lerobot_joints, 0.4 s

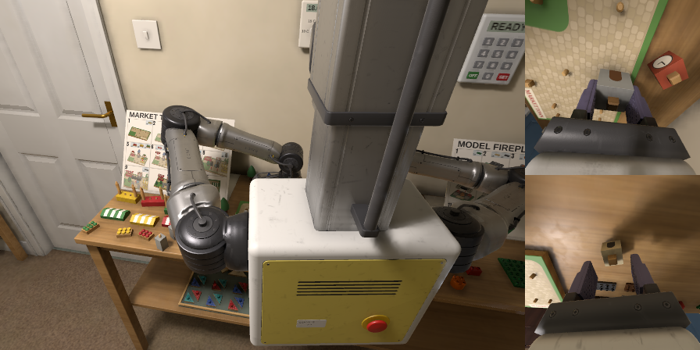R joints 82 64 -84 132 86 -91 62, 380 -269 66, 0 0 -100, 10 -100 0, 54. L joints 103 22 -107 123 -86 74 -3, 378 35 69, 0 0 -100, 98 -19 0, 45. Torso joints 422. Base. Camera -351 141 676, 83 -3 -56, -2 -100 1
{"right_j1.pos": 81.5, "right_j2.pos": 64.4, "right_j3.pos": -84.3, "right_j4.pos": 132.5, "right_j5.pos": 86.1, "right_j6.pos": -90.9, "right_j7.pos": 62.2, "right_grip.pos": 57, "left_j1.pos": 102.8, "left_j2.pos": 22.5, "left_j3.pos": -106.5, "left_j4.pos": 122.8, "left_j5.pos": -86.4, "left_j6.pos": 74.0, "left_j7.pos": -2.7, "left_grip.pos": 48, "t1.pos": 421.6, "forward.pos": 0.0, "left.pos": 0.0, "turn_left.pos": 0.0}

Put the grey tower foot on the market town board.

{"right_j1.pos": 81.5, "right_j2.pos": 64.4, "right_j3.pos": -84.3, "right_j4.pos": 132.5, "right_j5.pos": 86.1, "right_j6.pos": -90.9, "right_j7.pos": 62.2, "right_grip.pos": 57, "left_j1.pos": 101.5, "left_j2.pos": 22.2, "left_j3.pos": -107.5, "left_j4.pos": 122.7, "left_j5.pos": -88.1, "left_j6.pos": 73.3, "left_j7.pos": -2.3, "left_grip.pos": 37, "t1.pos": 421.6, "forward.pos": 0.0, "left.pos": 0.0, "turn_left.pos": 0.0}
